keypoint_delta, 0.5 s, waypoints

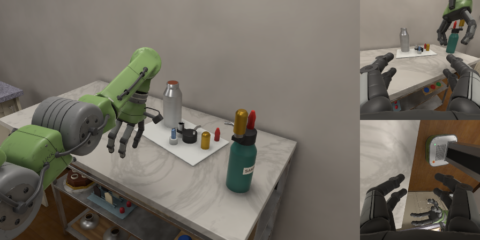R -155 485 699, -26 95 -15, -30 -23 -93, 62, tips 18 -39 147, 18 39 147, -18 39 147, -18 -39 147. L -347 517 749, 88 0 48, 48 0 -88, 110, tips 18 63 147, 18 -63 147, -18 -63 147, -18 63 147. Base. Camera 1556, 1 49 87, 100 -2 0

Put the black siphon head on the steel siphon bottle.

R500501502501501504499499496t500500500i500500500m500500500r500500500 L500501502502500496498501504t500500500i500500500m500500500r500500500 B595518458
